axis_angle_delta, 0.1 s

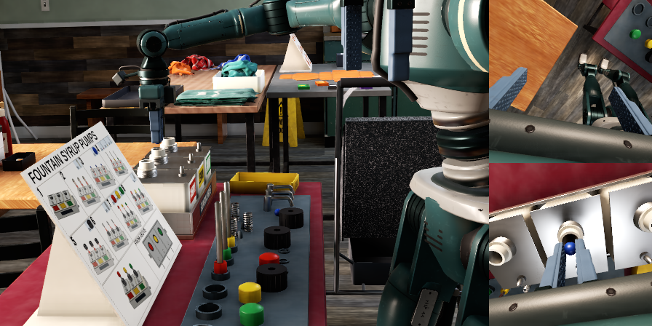R 439 -550 174, 0 0 -100, -35 -94 0, 14. L 321 340 409, 0 0 -100, 0 -100 0, 110. Base. Camera 679 1116 499, -25 -94 -23, -96 26 -3

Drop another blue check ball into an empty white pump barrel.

right position: 0.0 0.0 -0.5; gripper: 0.0
left position: 0.0 0.0 0.0
base: 0.0 0.0 0.0
